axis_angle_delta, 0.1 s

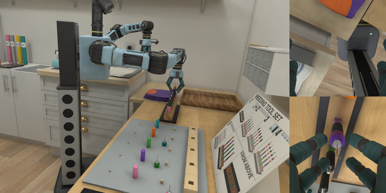R 522 -93 143, 0 0 -100, 98 -20 0, 24, tips 19 -20 131, 19 20 131, -19 19 130, -19 -19 130. L 393 225 299, 0 0 -100, 0 -100 0, 112, tips 19 66 131, 19 -66 131, -19 -66 131, -19 66 131. Base. Camera 66 -1250 466, 22 93 -29, 98 -21 6

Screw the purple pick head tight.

right position: 1.2 0.2 0.0; rotation: 0.00 0.00 1.00 39.5; gripper: 2.5; thumb: 0.0 0.0 0.0; index: 0.0 0.0 0.0; middle: 0.0 0.1 0.0; ring: 0.0 -0.1 0.1
left position: 0.0 0.0 0.0
base: 0.0 0.0 0.0
